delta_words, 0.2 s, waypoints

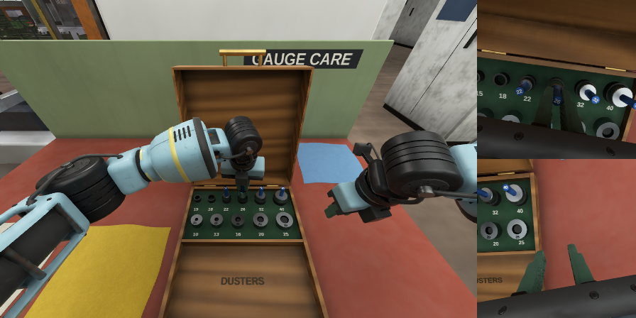R 235 366 231, -4 96 26, 99 -1 17, 34. L 13 424 355, 2 99 17, 100 0 -9, 12. Base. Head 0 41. Camera 518, 0 66 75, 100 0 0

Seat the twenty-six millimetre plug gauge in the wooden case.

R right 0 L down 3 away 1 close 12 B500500500
